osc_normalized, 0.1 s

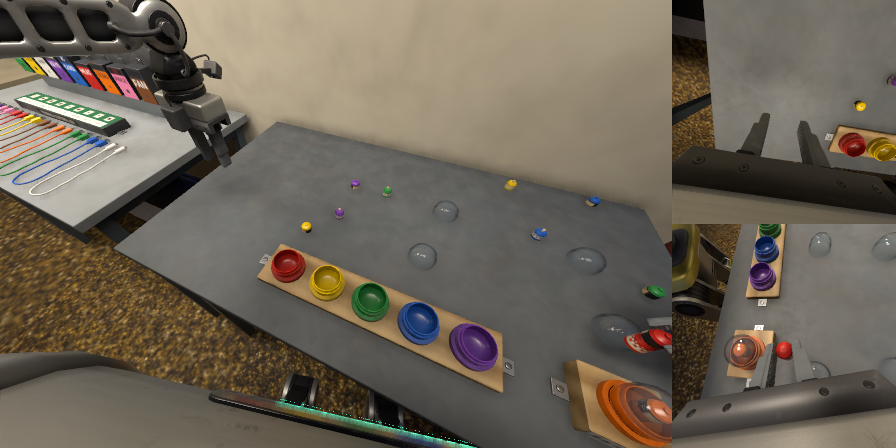R 262 -405 111, 0 64 -77, 100 0 -1, 22. L 470 330 157, 0 0 -100, -30 -95 0, 40. Base. Head 10 51. Camera 115 13 430, 62 11 -77, 18 -98 0

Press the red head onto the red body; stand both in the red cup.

[0.051, 0.145, 0.002, -0.002, 0.003, -0.040, 1.00, 0.000, 0.000, 0.000, 0.000, 0.000, 0.000, 0.28, 0.000, 0.000, 0.000, 0.000, 0.000]
